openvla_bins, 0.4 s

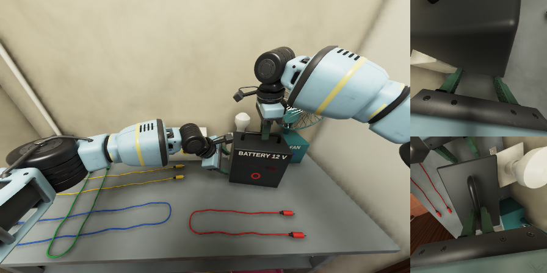R 196 -8 454, 15 79 60, 11 -62 78, 13. L 85 103 542, 60 47 65, -13 86 -50, 70. Base. Camera 1292, 0 -84 -55

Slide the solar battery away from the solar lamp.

142 131 124 128 128 128 1 140 132 122 128 128 128 162 128 128 128
